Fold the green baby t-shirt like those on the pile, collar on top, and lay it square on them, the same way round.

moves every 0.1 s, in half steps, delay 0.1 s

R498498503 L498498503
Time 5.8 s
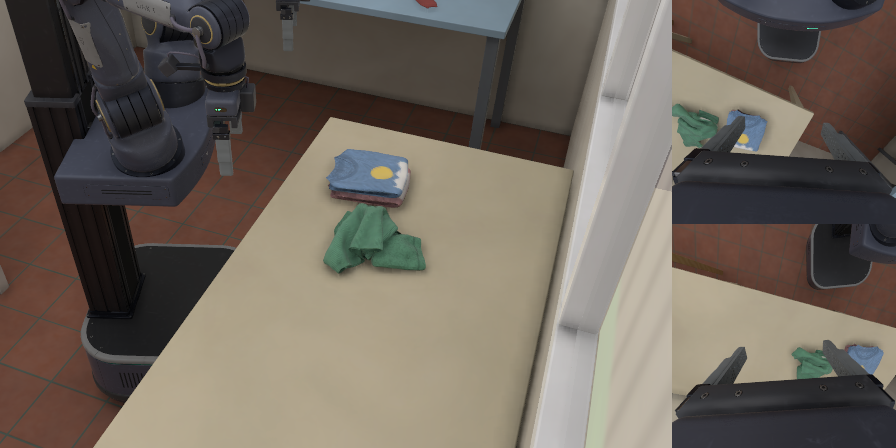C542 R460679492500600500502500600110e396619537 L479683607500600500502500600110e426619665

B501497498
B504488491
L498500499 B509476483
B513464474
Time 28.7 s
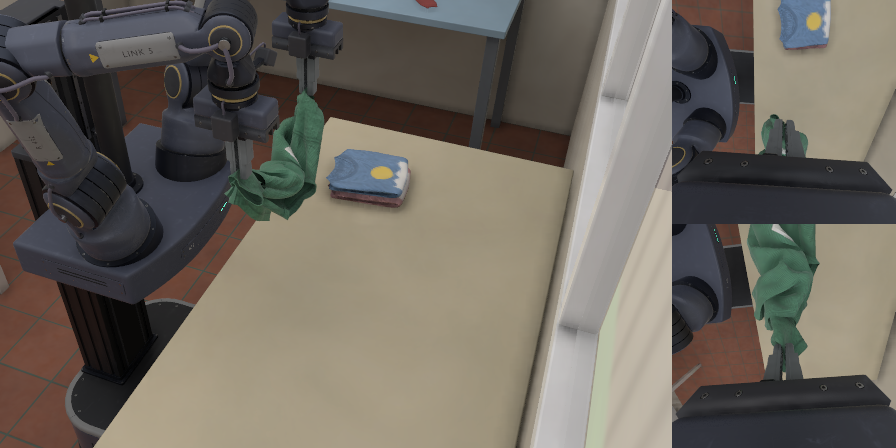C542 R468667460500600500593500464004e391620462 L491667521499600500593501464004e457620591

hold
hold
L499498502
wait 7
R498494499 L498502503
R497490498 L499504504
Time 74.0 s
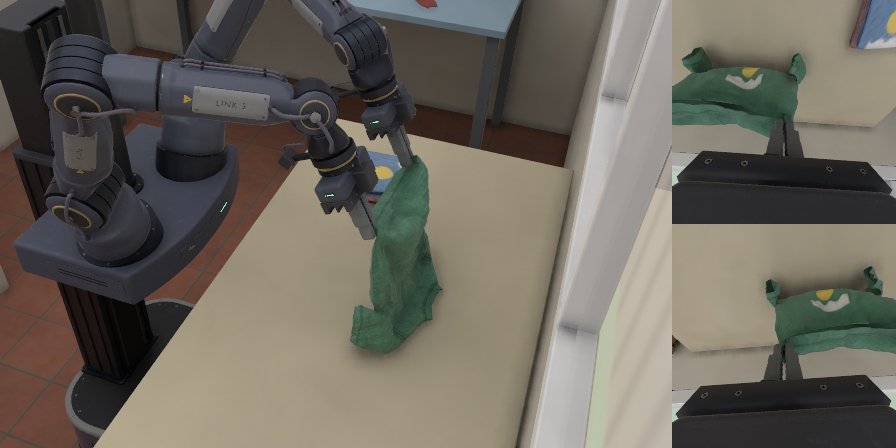C542 R516693457538591485536500593004e417625459 L535693505538591485536500593003e471626579

R436528526506500516500 L436528526507500515500
R432526528506500516500 L434528527506500516500
R432526528506500516500 L432528528506500516500
R433526526507500515500 L432526528506500516500
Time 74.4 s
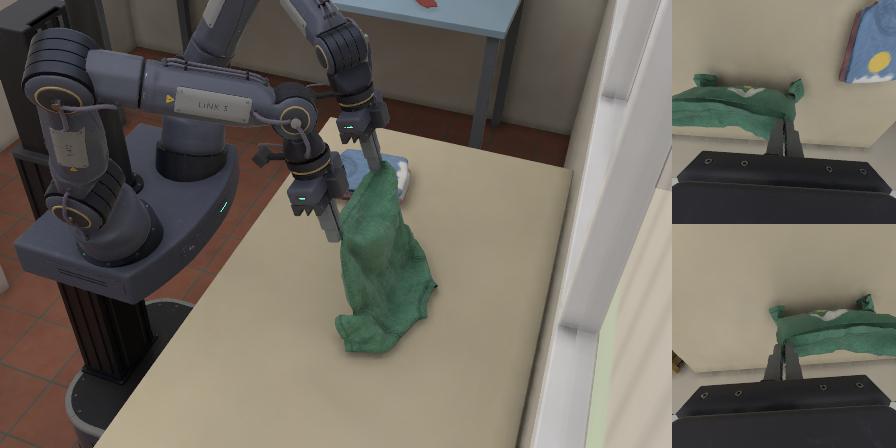C542 R502699462528595489536501593004e412623459 L521699511528595489536500593003e467624582

R430528527507500515500 L430526527506500516500e493496520
R430526527506500516500 L432526528507500515500
R432526528506500516500 L432526528507500515500
R433526529507500515500 L433526526504500515500
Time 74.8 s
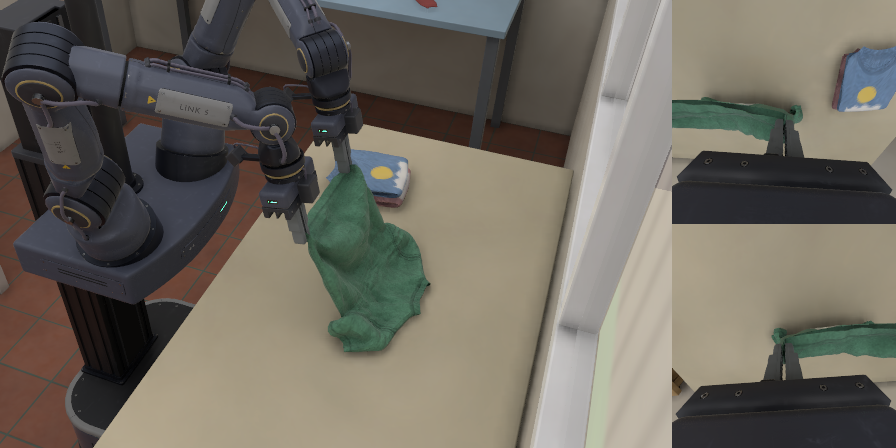C542 R488705467517598493536500593004e406622460 L507705516517598494536500593003e465623587

R436526526505500513500 L436526526504500515500
R437526524505500513500 L436528526505500513500
R438528525505500513500 L437530524505500513500
R440530524504500512500 L441530522505500511500
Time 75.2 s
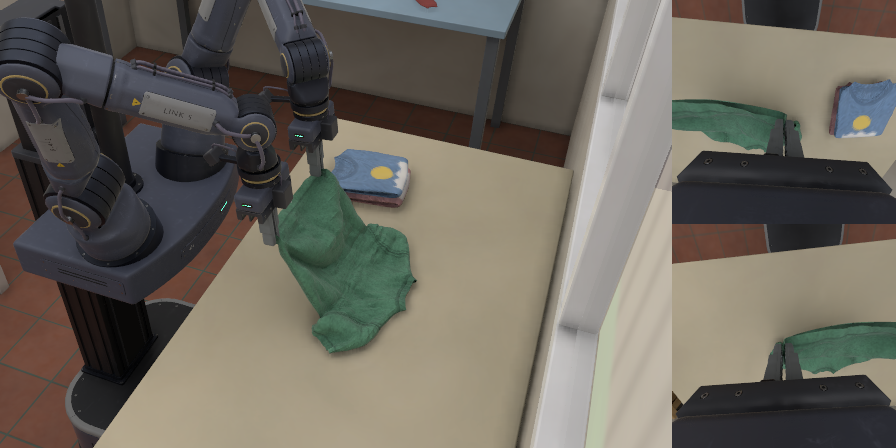C542 R475711472507600497536500593004e401621461 L493711521507600497536500593003e462622589

R445532523503500510500 L446530521505500511500
R450530519503500510500 L452530520503500510500
R468518511 L468520514
R487506505
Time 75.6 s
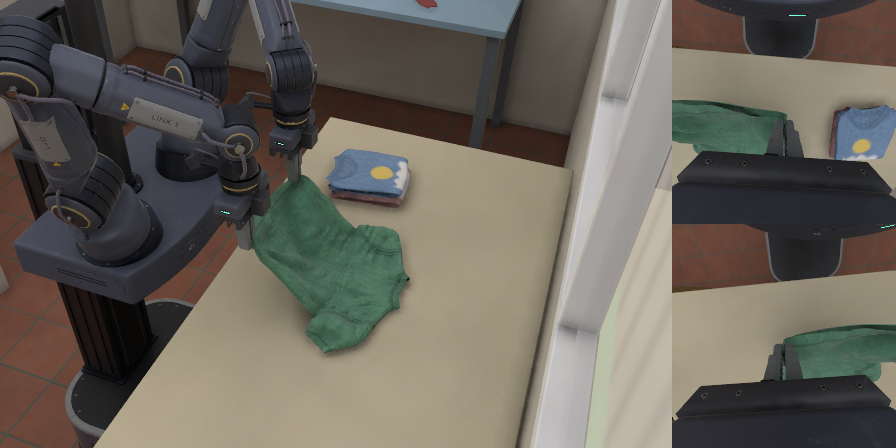C542 R464718476500600499536500593004e398621462 L483718525500600500536500593003e461621590

hold
hold
hold
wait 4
R491508506502500501500 L489508505502500501500
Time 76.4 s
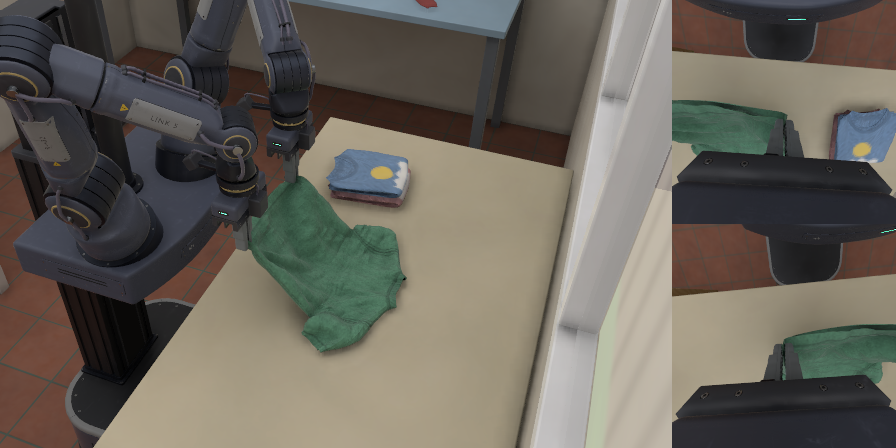C542 R464718477500600500536500593004e397620462 L482718526500600500536500593003e461621591

R483518510 L481518509
R476526513502500504500 L475526512502500504500
R471530514501500506500 L472530515501500506500
R467536516501500506500 L467536519503500507500
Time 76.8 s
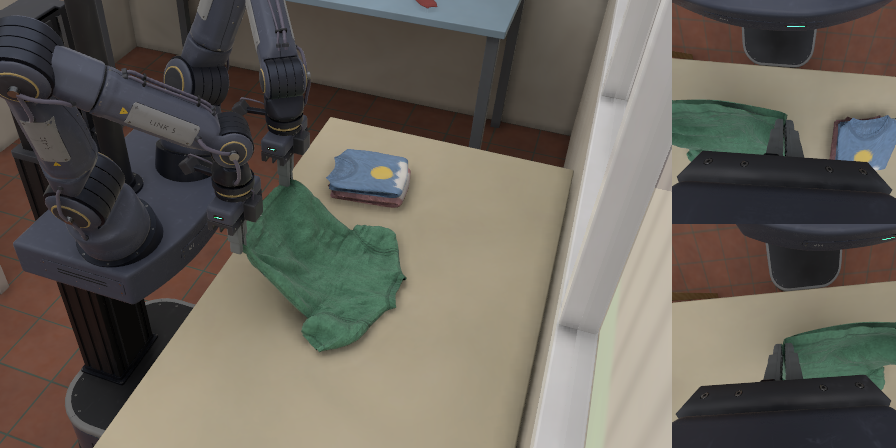C542 R460722479498600501536500593004e398621462 L479722527498600501536500593003e461621590

R465538519503500507500 L465538519503498507500
R463538521503500507500 L463540518503500507500
R462540520503500507500 L463540521501500506500
R466540518 L465540519501500506500
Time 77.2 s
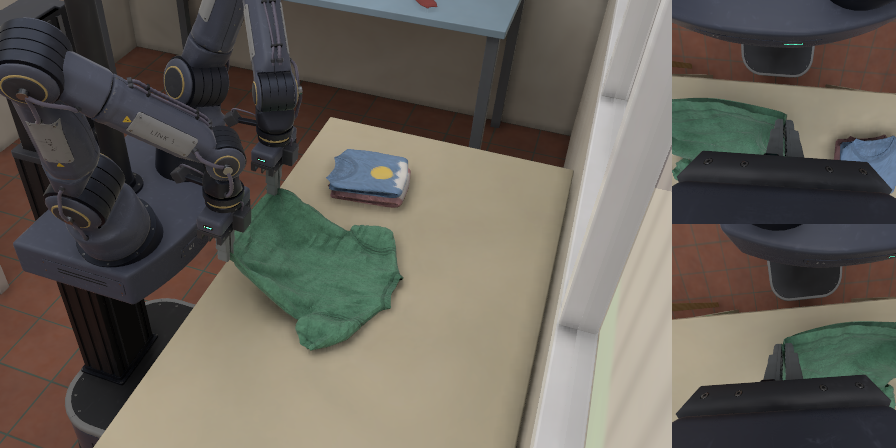C542 R453730482493600502536500593004e401621461 L472731531493600503536500593003e463622588

R467540516502500504500 L466540518
R471536517 L472538515502500504500
R475534514 L476534513
R480532511 L480530511
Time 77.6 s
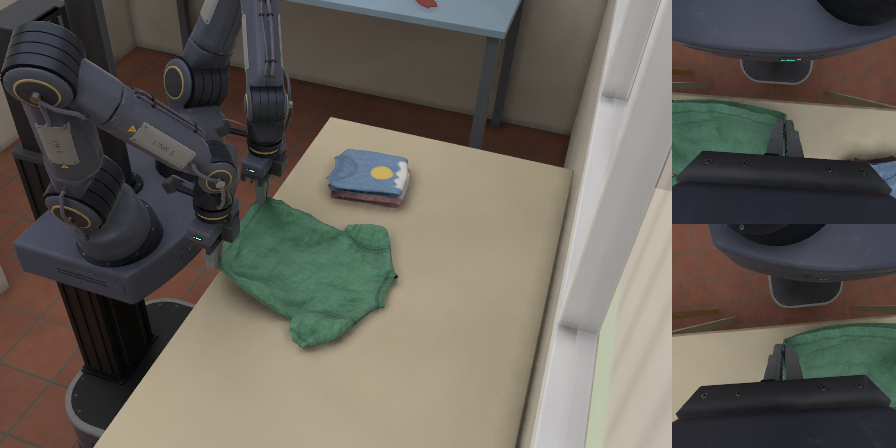C542 R447739485491600503536500593004e405622460 L466739534490599504536500593003e465623585

R481530509 L481530509
R484528509 L484528509498500499500
R486528510e527510492 L486530510
R487528508500500497500 L487528508500498497500
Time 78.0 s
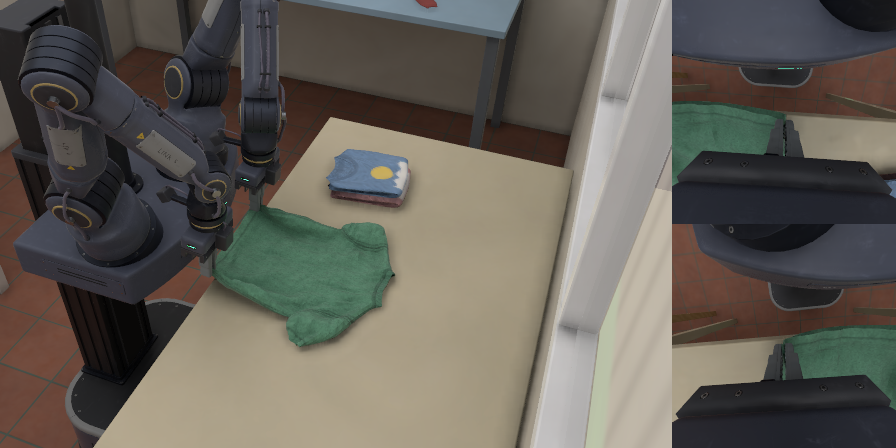C542 R444745487491600503536500593004e411623460 L462746536491600503536500593003e467624581

R488526506 L487526505500500497500
R488524506498500496500 L488522506498500496500
R491520506 L491520506
R492516504 L492516504
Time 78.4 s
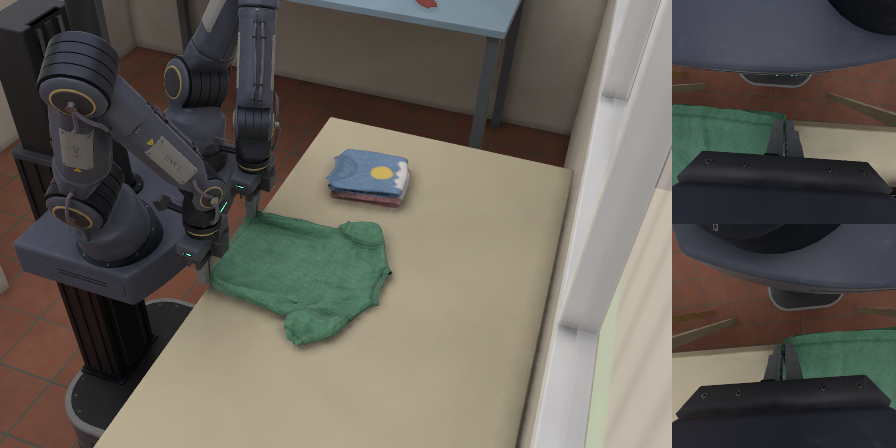C542 R441751488493600503536500593004e416625460 L460751537493600503536500593003e468625576

R493510503 L493512503
R496506502
hold
L499500502498500499500
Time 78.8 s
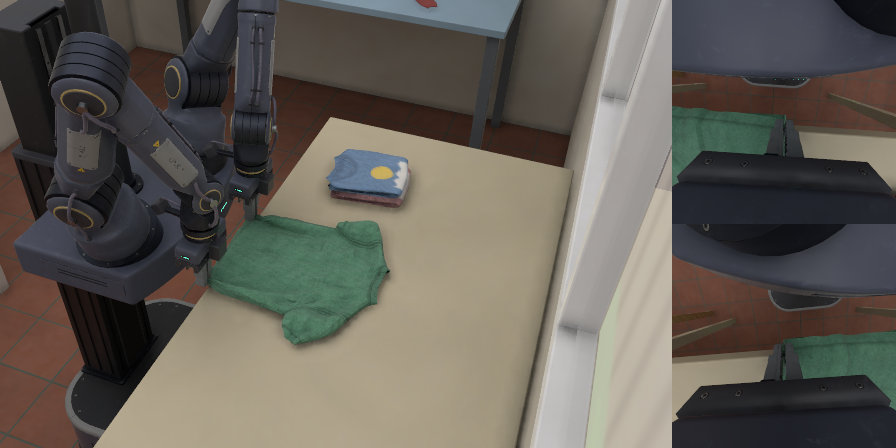C542 R440753489493600502536500593004e420625461 L459753538493600503536500593003e468626573

hold
hold
hold
R497498498498500499508
R495498494498500499526
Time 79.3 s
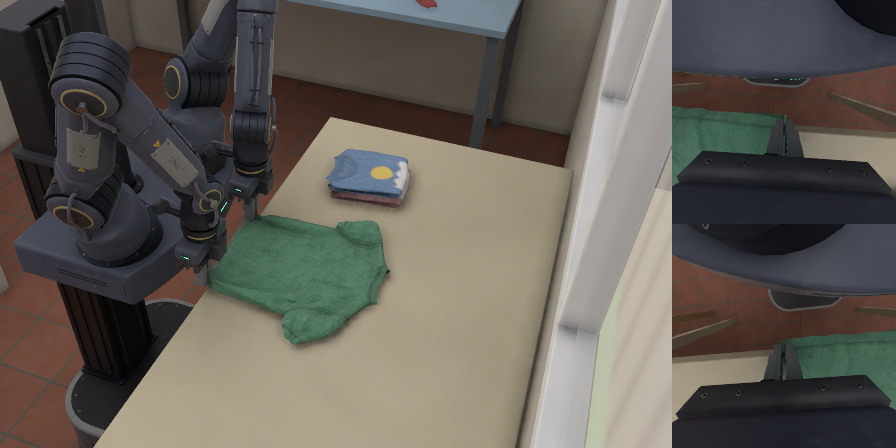C542 R441753489493600502536500593004e420626461 L459753538493600502536501593003e468626573

R492498490
R494498488500500500536
R494498488
R495496489500500500523
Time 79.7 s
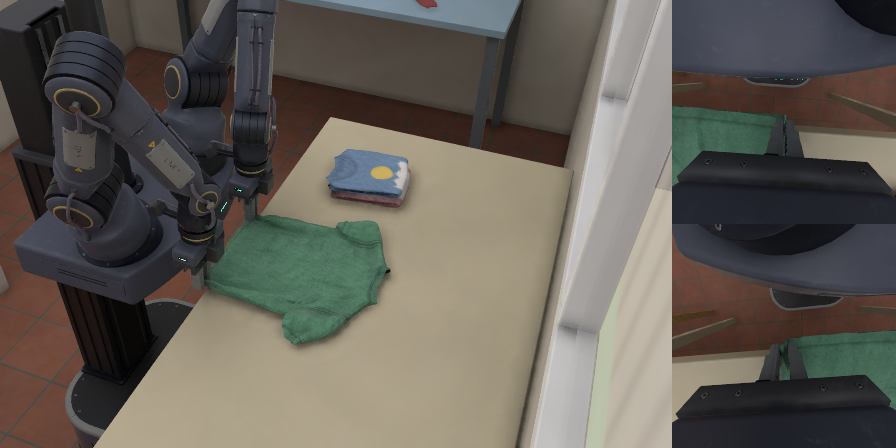C542 R440753487493600502536501593019e418625460 L459753538493600502536501593003e468626573

R497490490
R500482493
R505472493
R510462492501500498503
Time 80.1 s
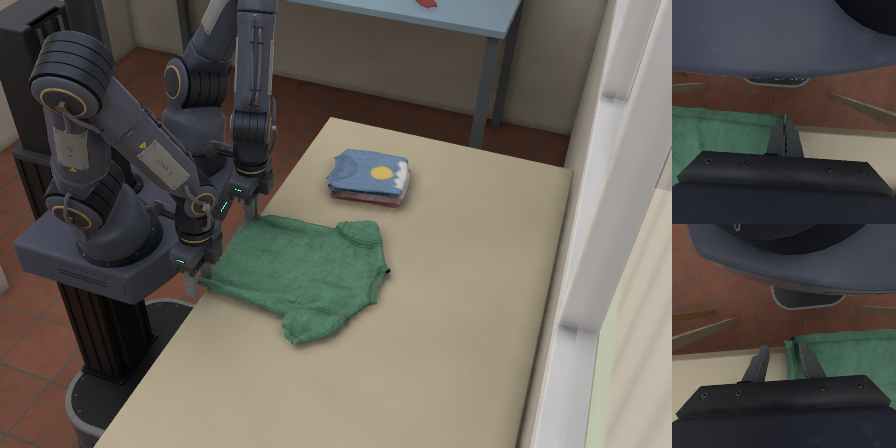C542 R439751484493600502536501593042e414624459 L459753538493600502536501593003e468626573

R514456490500500497500
R517456490
R519458491
R520462492
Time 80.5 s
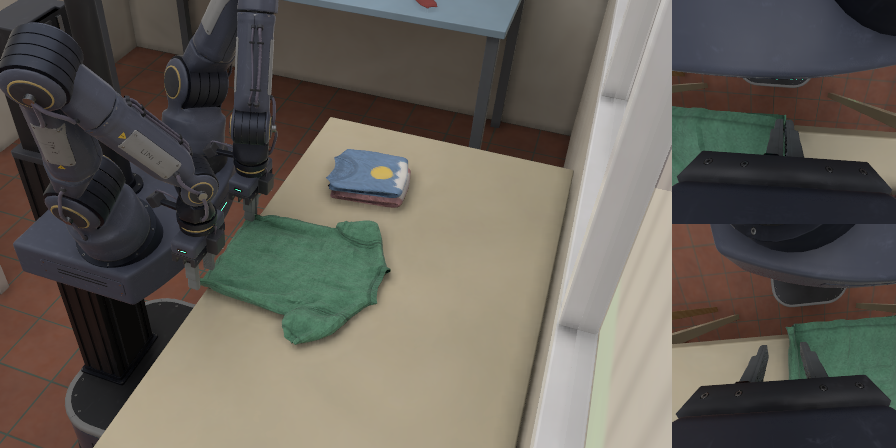C542 R442743482495600502536500593045e403622460 L459753538493600502536501593003e468626573

R526468494500500497500
R537472496500500497503
R549476503500500497500
R560476508
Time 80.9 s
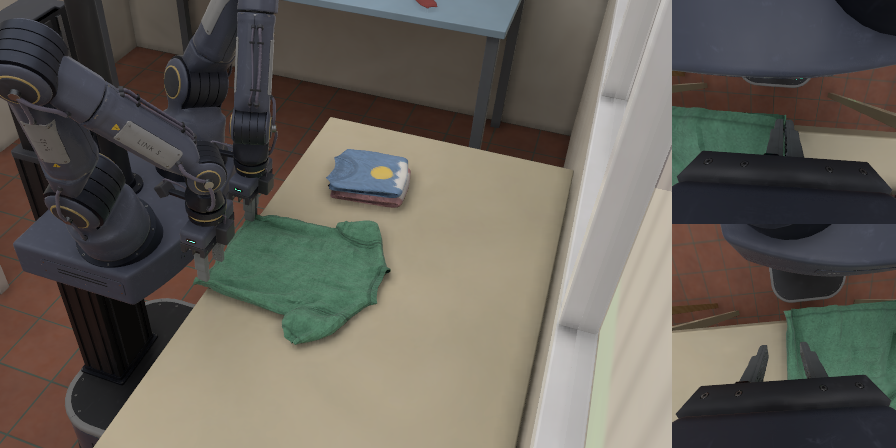C542 R448736481496600502536500593045e399621461 L459753538493600502536501593003e468626573

R568476514498500496500
R576476517
R581478520498500496500
R584482522
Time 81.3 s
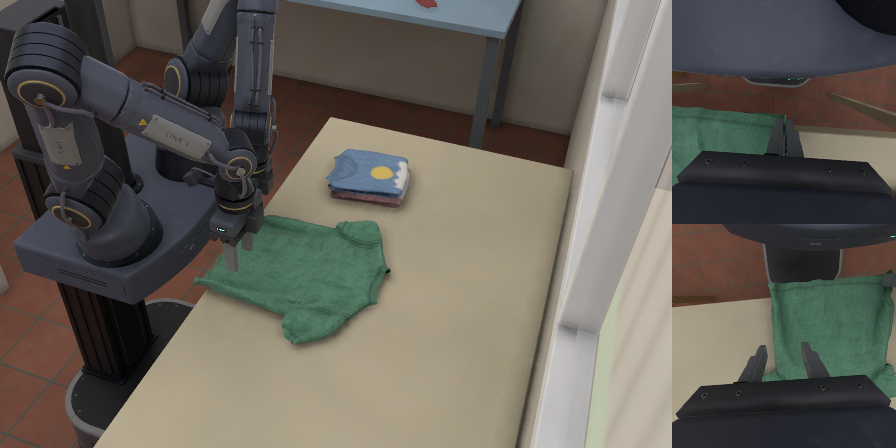C542 R462731483498600501536500593048e408622460 L459753538493600502536501593003e468626573

R583484529498500496500
R579486531
R572488533
R566494534500500497503
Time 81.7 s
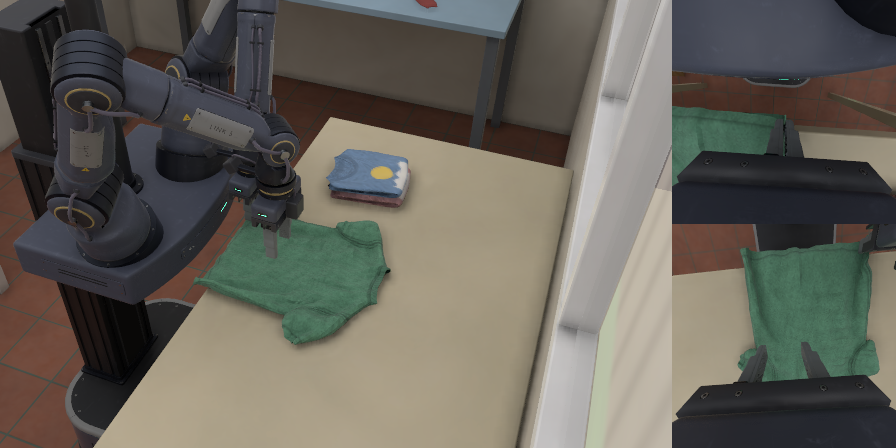C542 R480728488499600500536501593048e421625462 L459753538493600502536501593003e468626573

R560498540
R553504542500500500504
R555508553e564528523
R556512559497500500500e567532530
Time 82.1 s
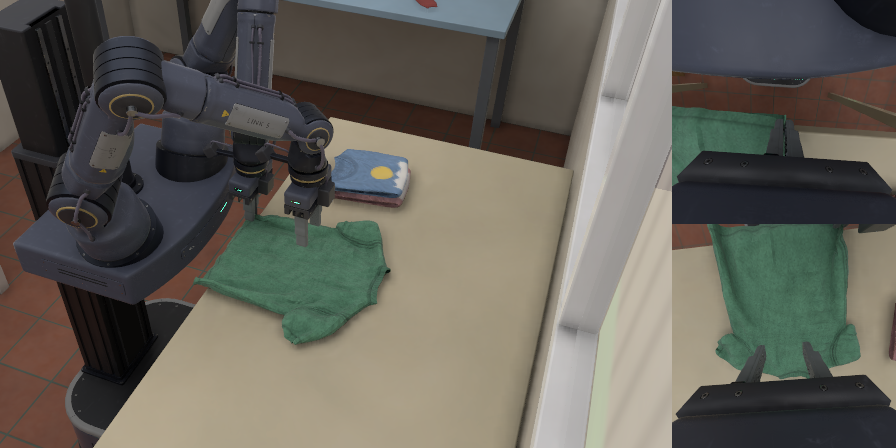C542 R493727496500600500536501593052e433629466 L459753538493600502536501593003e467626573

R557516565
R556518566497500500500
R553518564497500500503
R548518560496500499500
